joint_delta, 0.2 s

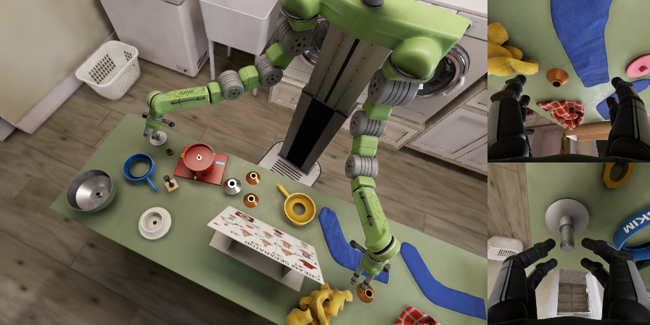R joints 33 28 37 31 15 -87 -39, 603 -590 85, 23 -36 -91, 85 53 0, 39, tips 18 -28 147, 18 28 146, -18 28 146, -18 -28 147. L joints 31 11 39 63 23 -119 -5, 510 542 113, 6 38 -92, -99 17 0, 126, tips 18 74 147, 18 -74 147, -18 -74 147, -18 74 147. Torso joints 781. Base. Camera 837 148 1080, -35 -25 -90, -63 78 3

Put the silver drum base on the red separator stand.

R502512483493493519493501t500500500i500500501m500500501r500500500 L500499500501500500500500 B500500500
